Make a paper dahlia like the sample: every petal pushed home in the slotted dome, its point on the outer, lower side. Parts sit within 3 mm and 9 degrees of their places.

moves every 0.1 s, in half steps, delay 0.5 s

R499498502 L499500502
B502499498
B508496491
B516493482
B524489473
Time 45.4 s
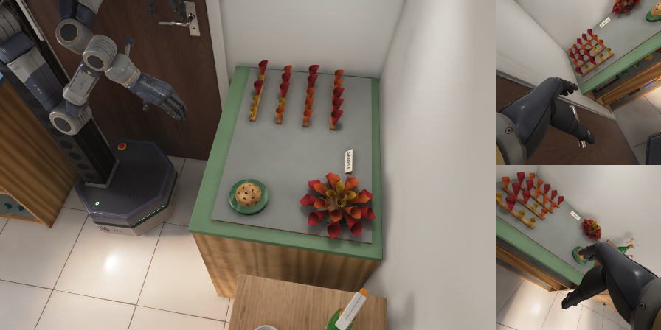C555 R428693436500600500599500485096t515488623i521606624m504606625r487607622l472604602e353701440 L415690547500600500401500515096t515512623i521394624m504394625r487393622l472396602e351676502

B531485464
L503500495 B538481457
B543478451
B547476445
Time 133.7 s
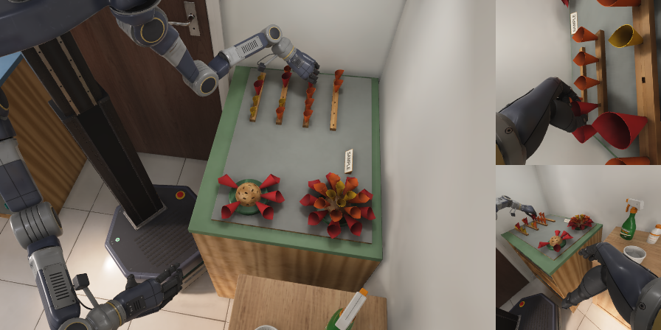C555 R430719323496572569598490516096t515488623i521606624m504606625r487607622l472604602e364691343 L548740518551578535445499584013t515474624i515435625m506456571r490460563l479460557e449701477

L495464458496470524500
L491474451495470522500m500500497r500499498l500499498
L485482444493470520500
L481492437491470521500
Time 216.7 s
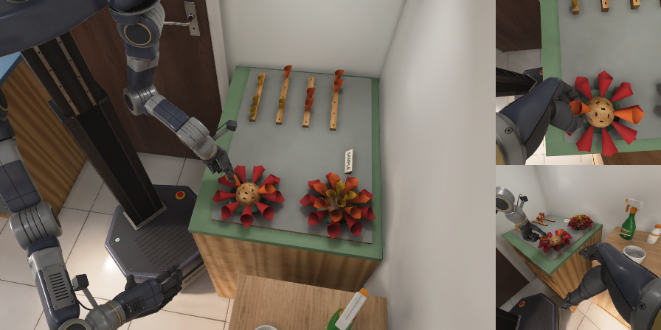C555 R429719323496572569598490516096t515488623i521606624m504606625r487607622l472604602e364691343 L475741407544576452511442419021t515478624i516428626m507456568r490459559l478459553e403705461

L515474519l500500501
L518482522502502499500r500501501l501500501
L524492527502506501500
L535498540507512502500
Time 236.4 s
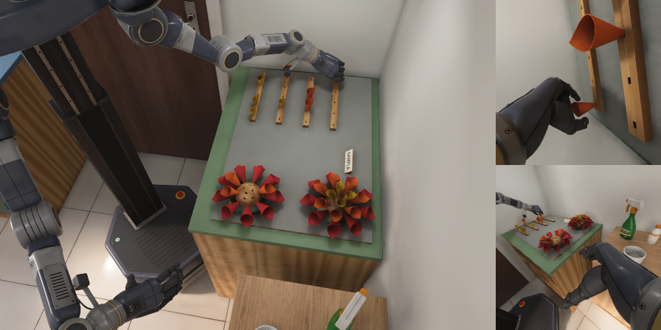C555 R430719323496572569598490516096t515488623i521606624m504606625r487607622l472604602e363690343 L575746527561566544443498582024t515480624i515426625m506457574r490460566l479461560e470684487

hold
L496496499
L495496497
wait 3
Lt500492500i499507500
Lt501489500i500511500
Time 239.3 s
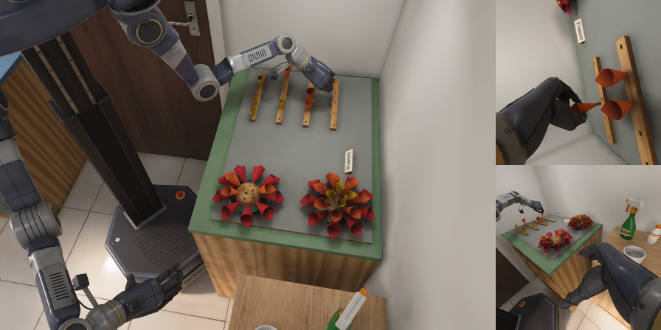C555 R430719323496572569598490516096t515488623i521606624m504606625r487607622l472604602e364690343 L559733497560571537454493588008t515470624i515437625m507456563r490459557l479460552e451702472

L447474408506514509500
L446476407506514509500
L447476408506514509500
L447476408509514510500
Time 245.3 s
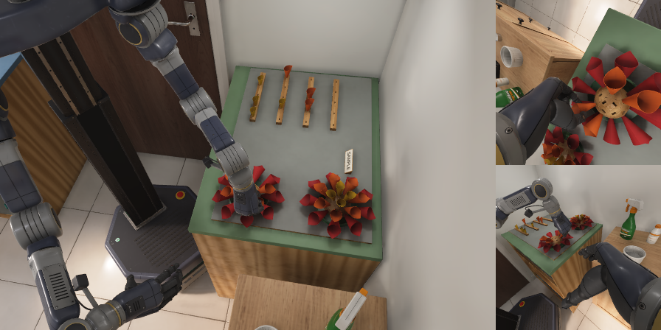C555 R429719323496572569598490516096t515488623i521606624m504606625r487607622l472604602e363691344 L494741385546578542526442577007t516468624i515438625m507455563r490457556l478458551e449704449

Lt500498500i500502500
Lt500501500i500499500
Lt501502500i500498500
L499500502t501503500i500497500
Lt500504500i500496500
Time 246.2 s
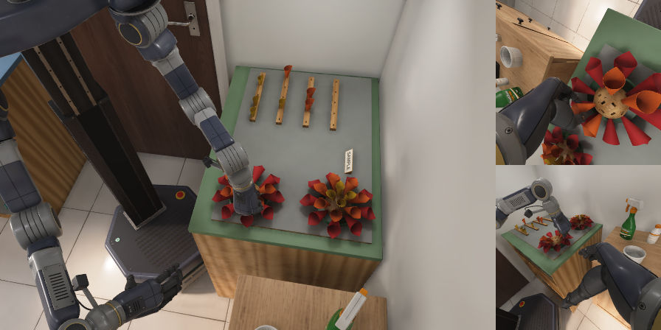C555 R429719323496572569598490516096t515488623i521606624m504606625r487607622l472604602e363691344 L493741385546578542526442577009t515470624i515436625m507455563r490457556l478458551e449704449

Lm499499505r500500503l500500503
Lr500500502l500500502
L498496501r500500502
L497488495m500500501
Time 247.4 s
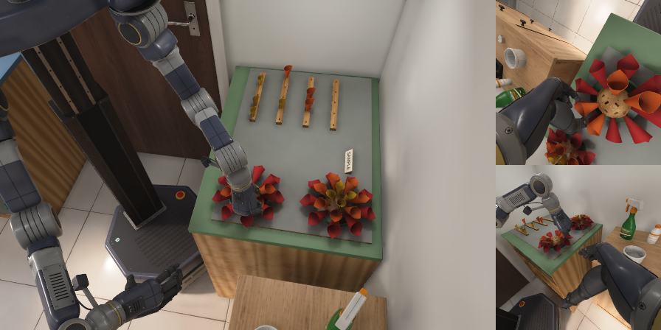C555 R429719323496572569598490516096t515488623i521606624m504606625r487607622l472604602e363691344 L493735382546578542526443577022t515479624i515427626m506457574r490459566l479460559e452702446

L539492593475492492500
L540498597478492493500
L539502599480492495500
L537506600482492496500
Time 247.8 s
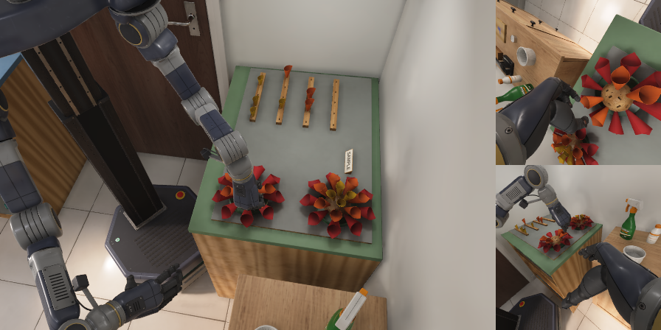C555 R429719323496572570598490516096t515488623i521606624m504606625r487607622l472604602e363691344 L496729387547580536523449583022t515479624i515427626m506457574r490459566l479460559e447705452

L537508600484494496500
L536510598487494497500
L534514599489492499500
L535516600489492499500
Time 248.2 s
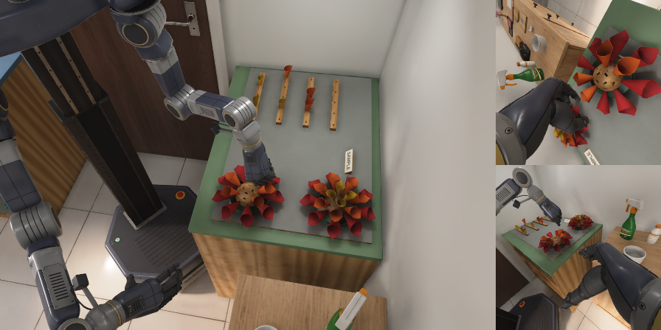C555 R429719323496572569598490516096t515488623i521606624m504606625r487607622l472604602e363691344 L504728404550583526516462591022t515479624i515427626m506457574r490459566l479460559e434708458

L534514599487494499500
L534514599487494499500
L534516599489492499500
L534516599492492500500
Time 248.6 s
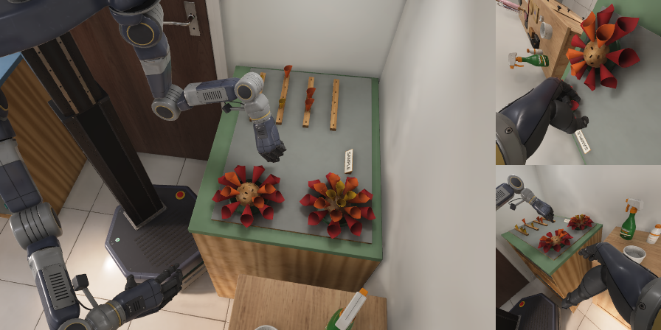C555 R429719323496572569598490516096t515488623i521606624m504606625r487607622l472604602e363691344 L512730426551584518510474596022t515479624i515427626m506457574r490459566l479460559e425709459

L534516599490492501500e543492530
L534518597490490501500
L533518595490490501500
L530514583490490501500
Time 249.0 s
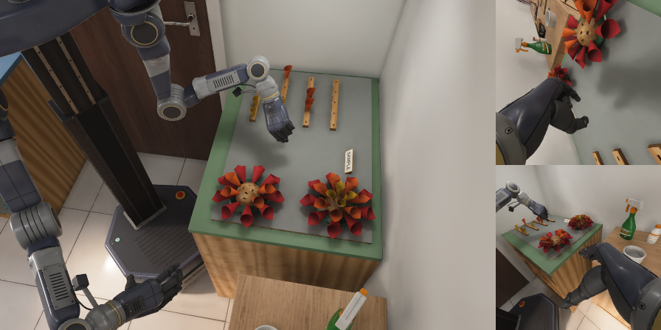C555 R429719323496572569598490516096t515488623i521606624m504606625r487607622l472604602e363691344 L521734450551585512504484599022t515479624i515427626m506457574r490459566l479460559e429708459

L525512572492492502500
L522510558494494502500
L518508545496494499500
L513506527
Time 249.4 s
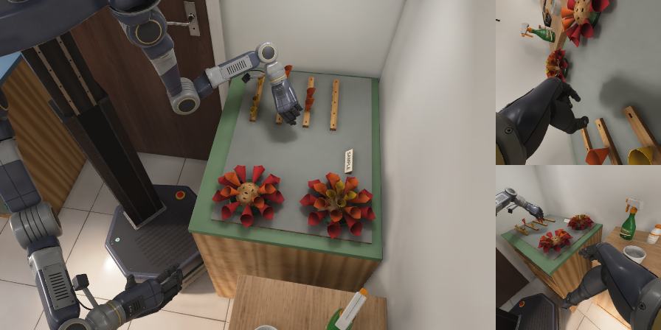C555 R430719323496572569598490516096t515488623i521606624m504606625r487607622l472604602e363690344 L528738469550586509498491600022t515479624i515427626m506457574r490459566l479460559e437707464

L514508515500498500500
L519510508
L521514503
L521512503
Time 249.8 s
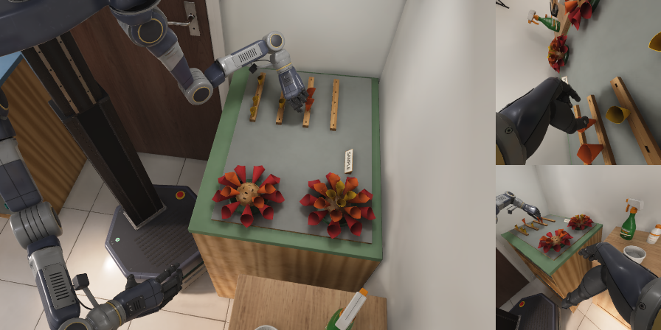C555 R430719323496572569598490516096t515488623i521606624m504606625r487607622l472604602e364690343 L535741486548587505492498600022t515479624i515427626m506457574r490459566l479460559e447703473

L515508502
L509504502
L502502499
hold
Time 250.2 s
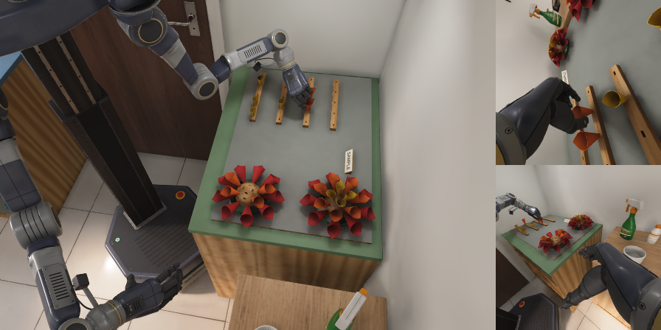C555 R430719323496572569598490516096t515488623i521606624m504606625r487607622l472604602e364690343 L538743489548587505490499600022t515479624i515427626m506457574r490459566l479460559e450702474

L498498501
hold
hold
L499496502t500492500i500509500
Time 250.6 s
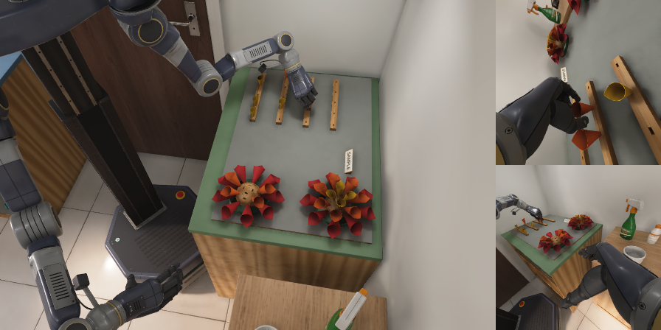C555 R430719323496572569598490516096t515488623i521606624m504606625r487607622l472604602e364690343 L542746490548587506490499600022t515479624i515427626m506457574r490459566l479460559e453700476

L501496502t500488500i500513500
L500496500t500489500i501513500
Lt500500499i500503499
Lt500496498i501507497m500500499r500500499
L498496501t500491497i501510496m500500497r500500497l500500497
L498486501t501490498i501508498
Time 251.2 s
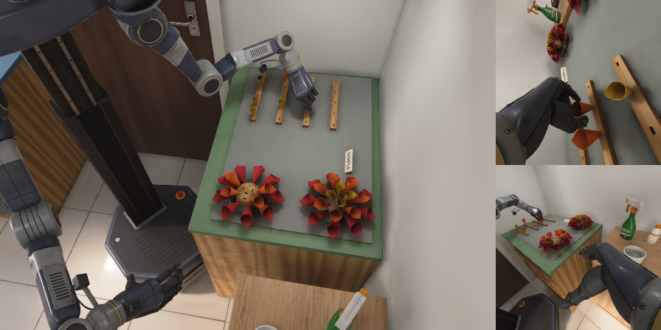C555 R430719323496572569598490516096t515488623i521606624m504606625r487607622l472604602e364690343 L543745490548587506490499600016t515475624i515431626m506457574r490459566l479460559e453700476

L498474501t501490498m500500497r500500497
L496470499m500500497r500500497l501499498
L494474493501498502500i501508498m500500497r500500497l501499498
L491480480497494505500
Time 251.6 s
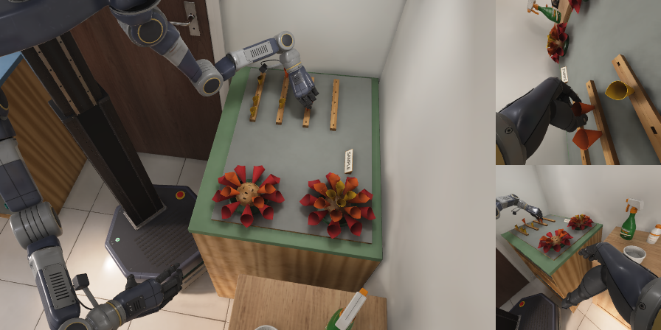C555 R430719323496572569598490516096t515488623i521606624m504606625r487607622l472604602e364690343 L543745490548587506490499600012t515474624i515436625m506457573r490459565l479460559e454700476

L485486465496488509500m500500497r500500497l500500498
L479488450495482514500
L475486438496478518500t501492498i501509498m500500497r500499497l500500498
L471482429495474522500
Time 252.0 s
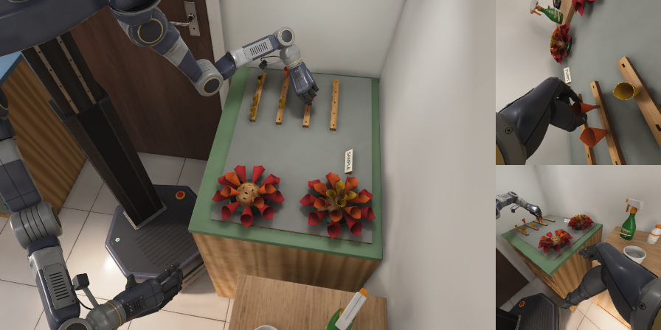C555 R430719323496572569598490516096t515488623i521606624m504606625r487607622l472604602e364690343 L543740490548587506490499599010t515472624i515436625m506456570r490460562l479460556e454700476

L467482422493472522500m500500497r499499498l500499498
L466482416492472523500
L464482412492472525500
L462482409494472524500m500499499r500499499
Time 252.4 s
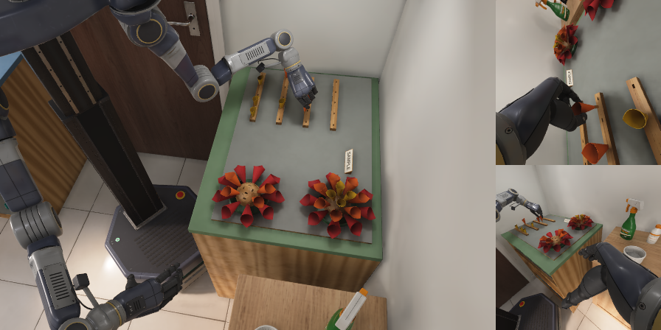C555 R430719323496572569598490516096t515488623i521606624m504606625r487607622l472604602e364690343 L539738481540591508480500598009t515471624i515437625m506456567r491460559l479460553e450702472

L457482408494472524500
L455484408492472525500
L455486408492472525500
L453490409494472524500t500492499i501508498r500499500
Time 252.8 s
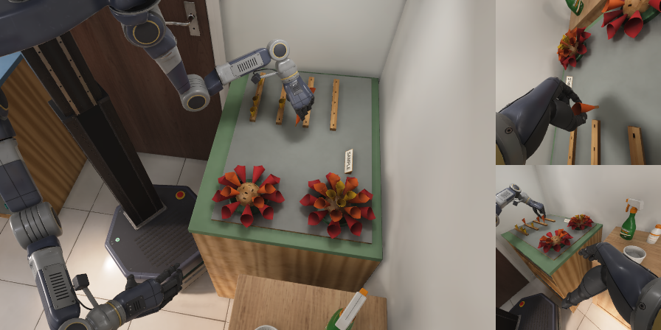C555 R430719323496572569598490516096t515488623i521606624m504606625r487607622l472604602e364690343 L532734463521597510460499592009t516471624i515438625m506456564r490459557l478459551e444705465

L452496413493470522500
L452502420493470522500
L454506427493472522500
L459510440493476520500
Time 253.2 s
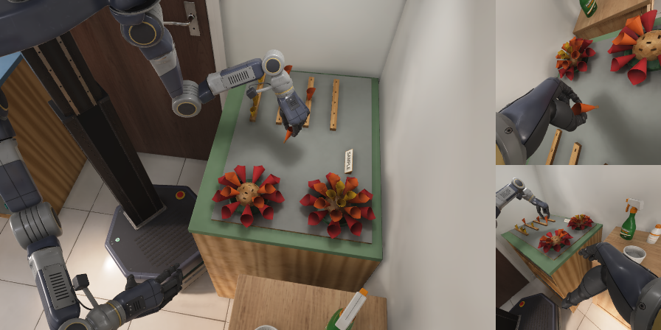C555 R429719323496572569598490516096t515488623i521606624m504606625r487607622l472604602e363690344 L522731442501600508442494581009t516470624i515438625m506455563r490458556l478459551e439707460

L465514455494480518500
L471518468498484515500
L477518475499488511500
L483514484497492505500
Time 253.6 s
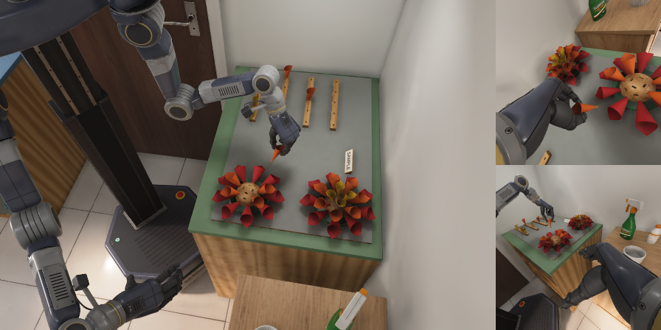C555 R429719323496572569598490516096t515488623i521606624m504606625r487607622l472604602e363691344 L511731423482598501427486567008t515470624i515438625m506455563r490457556l478458551e435708458

L487512491
L490508494
L495504497500500500500
hold
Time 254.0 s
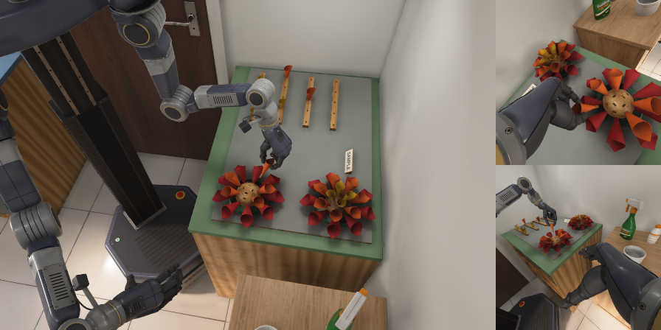C555 R429719323496572569598490516096t515488623i521606624m504606625r487607622l472604602e363691344 L504734413470595495421478557008t515470624i515438625m506455563r490457556l478458551e432708457

L498500501
hold
hold
hold
